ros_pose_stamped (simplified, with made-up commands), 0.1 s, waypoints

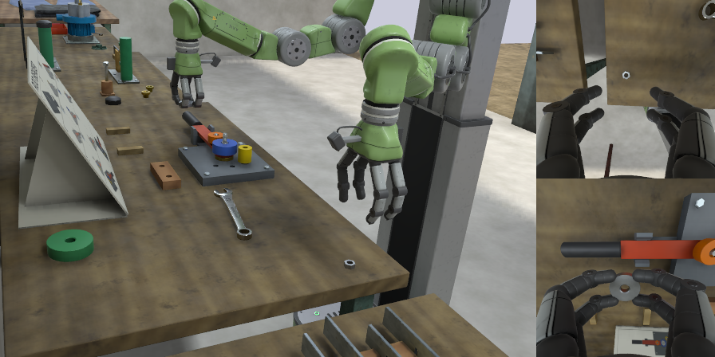R 589 -198 986, 0 -1 -100, -2 100 -1, 19, tips 19 -18 129, 18 16 129, -18 16 129, -18 -17 130. L 483 510 1015, 0 0 -100, 3 -100 0, 66, tips 19 41 146, 18 -41 147, -18 -40 146, -18 41 146. Base. Camera 1017 1225 1424, -40 -83 -39, -91 41 7
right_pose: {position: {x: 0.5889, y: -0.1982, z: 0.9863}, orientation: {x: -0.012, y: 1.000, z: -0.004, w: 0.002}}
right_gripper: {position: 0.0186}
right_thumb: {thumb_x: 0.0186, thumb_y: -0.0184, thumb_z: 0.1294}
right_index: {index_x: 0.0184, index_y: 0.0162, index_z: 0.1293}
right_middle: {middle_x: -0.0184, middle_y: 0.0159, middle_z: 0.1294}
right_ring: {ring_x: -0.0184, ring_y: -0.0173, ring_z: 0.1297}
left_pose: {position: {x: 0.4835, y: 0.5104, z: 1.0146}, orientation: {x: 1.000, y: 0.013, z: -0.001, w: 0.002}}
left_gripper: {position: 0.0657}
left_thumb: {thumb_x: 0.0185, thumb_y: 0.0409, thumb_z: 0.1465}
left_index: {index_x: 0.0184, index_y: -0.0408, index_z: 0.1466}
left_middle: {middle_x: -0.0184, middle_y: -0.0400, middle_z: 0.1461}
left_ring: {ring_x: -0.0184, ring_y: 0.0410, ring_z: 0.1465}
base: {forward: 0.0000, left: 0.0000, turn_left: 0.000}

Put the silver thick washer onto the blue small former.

right_pose: {position: {x: 0.5750, y: -0.1205, z: 0.9952}, orientation: {x: -0.017, y: 1.000, z: -0.003, w: -0.004}}
right_gripper: {position: 0.0041}
right_thumb: {thumb_x: 0.0185, thumb_y: -0.0141, thumb_z: 0.1270}
right_index: {index_x: 0.0184, index_y: 0.0072, index_z: 0.1248}
right_middle: {middle_x: -0.0184, middle_y: 0.0071, middle_z: 0.1252}
right_ring: {ring_x: -0.0184, ring_y: -0.0077, ring_z: 0.1249}
left_pose: {position: {x: 0.4834, y: 0.5103, z: 1.0154}, orientation: {x: 1.000, y: 0.013, z: -0.001, w: 0.002}}
left_gripper: {position: 0.0655}
left_thumb: {thumb_x: 0.0185, thumb_y: 0.0405, thumb_z: 0.1465}
left_index: {index_x: 0.0184, index_y: -0.0404, index_z: 0.1465}
left_middle: {middle_x: -0.0184, middle_y: -0.0403, middle_z: 0.1461}
left_ring: {ring_x: -0.0184, ring_y: 0.0401, ring_z: 0.1468}
base: {forward: 0.0006, left: 0.0004, turn_left: 0.000}
